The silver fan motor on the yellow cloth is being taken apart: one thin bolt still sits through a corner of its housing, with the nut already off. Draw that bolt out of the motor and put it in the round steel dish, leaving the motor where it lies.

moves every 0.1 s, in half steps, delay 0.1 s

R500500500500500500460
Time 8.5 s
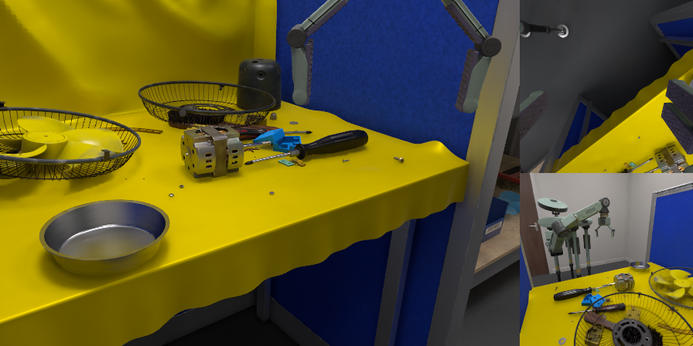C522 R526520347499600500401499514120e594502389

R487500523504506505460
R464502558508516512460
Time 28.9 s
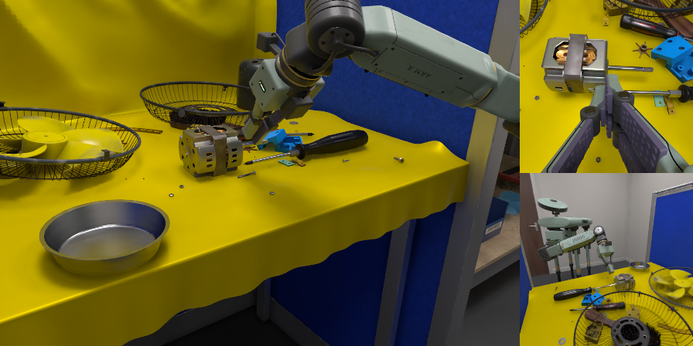C522 R499552433461573556582499558000e606538417

hold
hold
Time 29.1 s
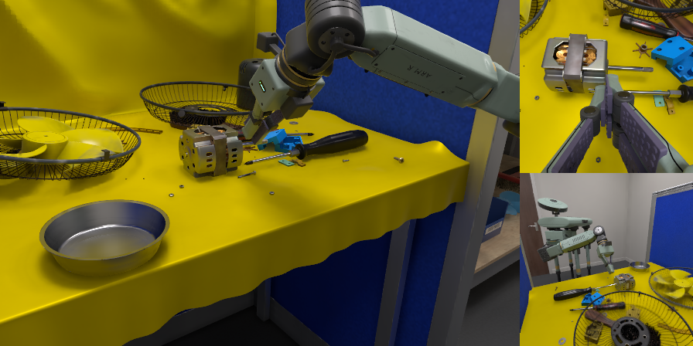C522 R499552434461573556582499558000e606538417

R506498498492514502515
R510496499485528505500
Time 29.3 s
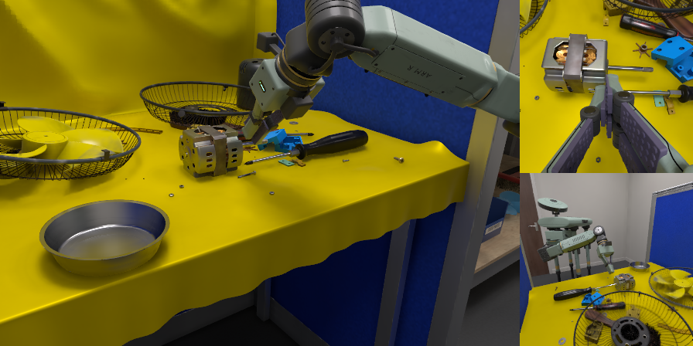C522 R499552433463574556584501555000e605538416

R512494498484534507500
R510496499484534507500
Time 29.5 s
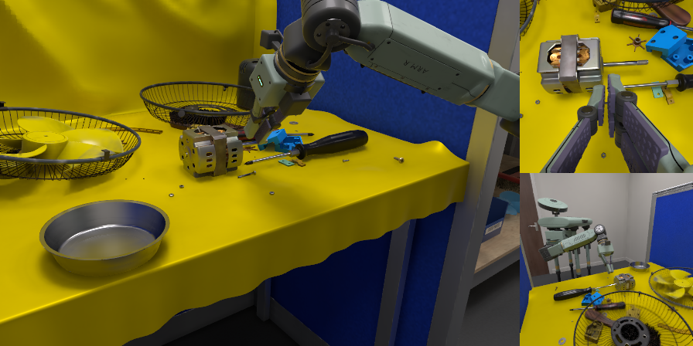C522 R501552433468577555590506544010e603538415

R510498497483534506500
R508500499483534506500
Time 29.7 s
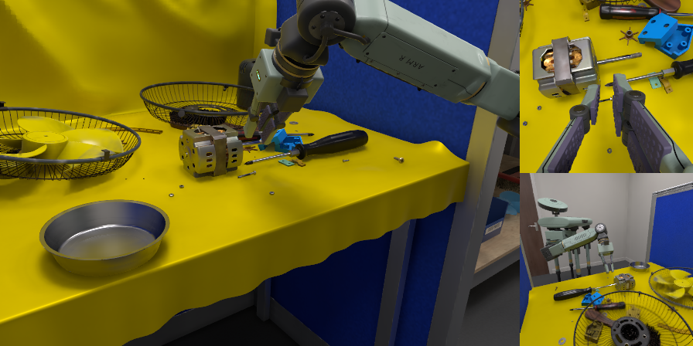C522 R502551433473580554594511532015e601537414

R508502499483534506500
R506502500481534506500e489482487
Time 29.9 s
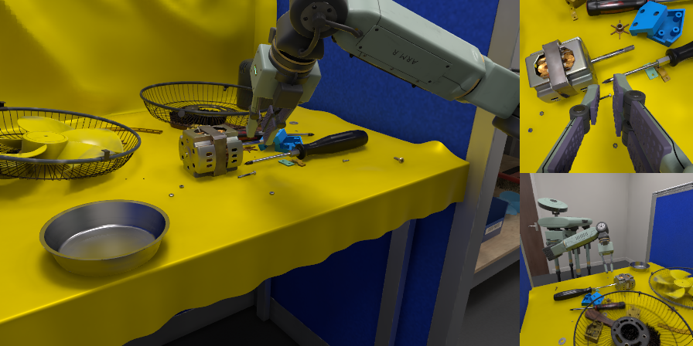C522 R503551433478583552597515518015e599537412

R504504499483532506500e491472486
R505504503483534506500e493468485
